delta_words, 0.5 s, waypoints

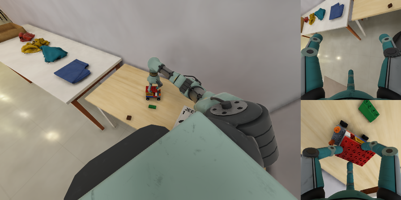R 24 643 572, 0 100 0, -100 0 3, 56, tips 0 -31 137, 35 16 141, -35 17 143. L -564 262 -74, -9 66 74, 99 12 1, 142, tips 0 82 147, 71 -41 147, -71 -41 147. Base. Head -35 55. Camera 757, 0 82 58, 100 0 0

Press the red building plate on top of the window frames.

R right 1 down 5 tipaway 0 close 15t500501500i487497496m514499497 L right 0 B500500500
